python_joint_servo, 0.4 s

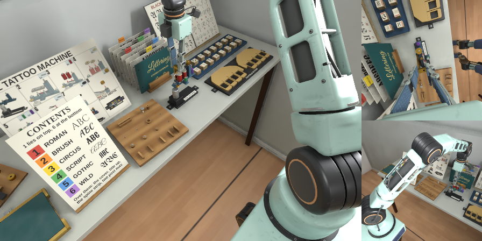R joints 36 44 26 74 -19 66 -98, 592 -202 182, 1 1 -100, -100 0 -1, 24. Torso joints 399. Base. Camera 78 279 682, 48 -44 -76, -72 -69 -5
arm.servo_j([0.625, 0.765, 0.460, 1.293, -0.331, 1.149, -1.716])
arm.gripper.move(0.024)
torso.move(0.399)
base.move(0.000, 0.000, 0.000)

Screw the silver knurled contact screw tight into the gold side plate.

arm.servo_j([0.619, 0.770, 0.458, 1.282, -0.332, 1.162, -1.714])
arm.gripper.move(0.038)
